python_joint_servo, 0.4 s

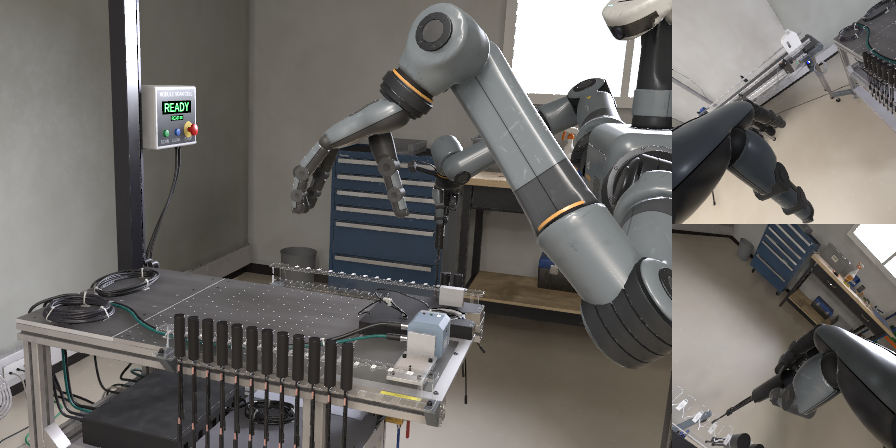R joints 42 115 -70 114 64 -71 118, 421 -628 194, 0 -1 -100, -3 -100 1, 17, tips 16 29 123, 25 63 124, 6 62 124, -14 42 56. L joints 14 69 29 127 75 -105 30, 462 393 414, 0 0 -100, -100 0 0, 96, tips 17 13 122, 29 -106 123, 6 -107 125, -18 -107 121. Torso joints 711. Base. Camera 299 1212 570, 21 -95 -21, -97 -22 3
right.servo_j([0.738, 2.006, -1.221, 1.985, 1.114, -1.245, 2.058])
right.gripper.move(0.017)
right.move_thumb(0.016, 0.029, 0.123)
right.move_index(0.025, 0.063, 0.124)
right.move_middle(0.006, 0.062, 0.124)
right.move_ring(-0.014, 0.042, 0.056)
left.servo_j([0.242, 1.209, 0.502, 2.224, 1.308, -1.833, 0.517])
left.gripper.move(0.096)
left.move_thumb(0.017, 0.013, 0.122)
left.move_index(0.029, -0.106, 0.123)
left.move_middle(0.006, -0.107, 0.125)
left.move_ring(-0.018, -0.107, 0.121)
torso.move(0.711)
base.move(0.000, 0.000, 0.000)

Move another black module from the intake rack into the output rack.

right.servo_j([0.637, 1.791, -1.279, 1.871, 0.980, -1.233, 2.284])
right.gripper.move(0.002)
right.move_thumb(0.020, 0.053, 0.115)
right.move_index(0.024, 0.048, 0.119)
right.move_middle(0.006, 0.051, 0.119)
right.move_ring(-0.013, 0.042, 0.056)
left.servo_j([0.240, 1.208, 0.504, 2.225, 1.308, -1.834, 0.516])
